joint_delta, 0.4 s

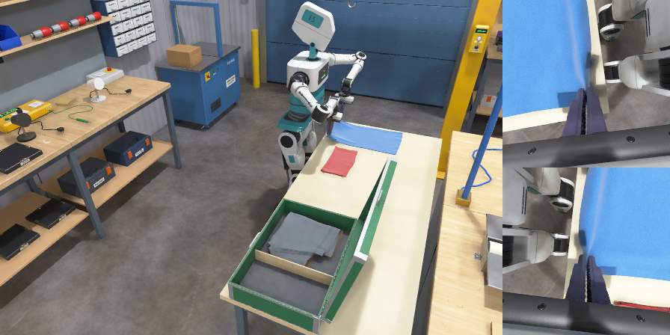R joints 75 44 -102 136 -109 74 5, 247 -107 56, -9 15 -99, 100 0 -9, 4. L joints 82 48 -109 138 -108 69 2, 248 132 57, -8 -14 -99, -100 0 8, 4. Torso joints 397. Base. Camera 842 -2290 1319, -40 72 -57, 89 46 -4

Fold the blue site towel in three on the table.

R542506551493625527469496 L546512549492633530459496 B500500500
